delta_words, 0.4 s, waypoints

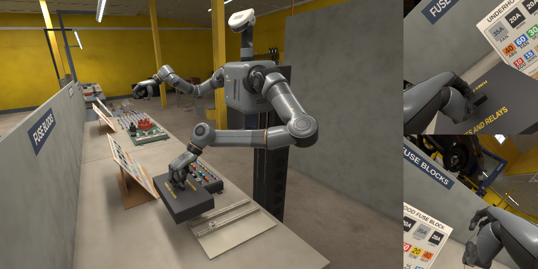R -369 193 1219, -38 92 -12, -88 -40 -25, 13, tips 17 26 108, 26 67 109, 6 44 75, -13 41 67. L -118 456 726, -6 100 -3, 87 7 48, 7, tips 16 -36 122, 25 -60 125, 6 -60 124, -13 -42 57. Base. Camera 626, -2 33 94, 100 6 0

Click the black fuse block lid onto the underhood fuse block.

R right 0 open 1t500500500i500500500m500500500r500500500 L right 22 away 86 cw 1 close 7t509457473i498526487m500524486r500499499 B500500500
